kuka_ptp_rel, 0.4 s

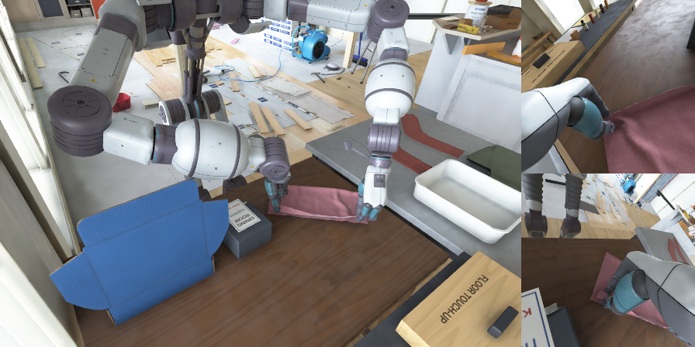R joints 90 38 -101 104 93 -55 -71, 552 -28 27, 21 -5 -98, -60 78 -17, 0, tips 21 46 153, 25 67 155, 9 54 84. L joints 106 42 -120 91 78 -29 23, 734 166 28, -15 3 -99, -80 58 14, 0, tips 21 -48 153, 25 -69 155, 9 -54 84. Torso joints 509. Base. Camera 1116 -518 736, -63 47 -61, 58 82 3

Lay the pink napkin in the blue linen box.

R: GRIP(12.1)
R: SET_thumb({thumb_x 0.1, thumb_y -5.7, thumb_z 0.3})
R: SET_index({index_x -0.5, index_y 5.6, index_z 0.0})
R: SET_middle({middle_x -0.5, middle_y -0.6, middle_z 4.7})
L: GRIP(12.8)
L: SET_thumb({thumb_x 0.0, thumb_y 6.2, thumb_z 0.4})
L: SET_index({index_x -0.5, index_y -5.0, index_z -0.1})
L: SET_middle({middle_x 0.0, middle_y 1.0, middle_z 3.6})
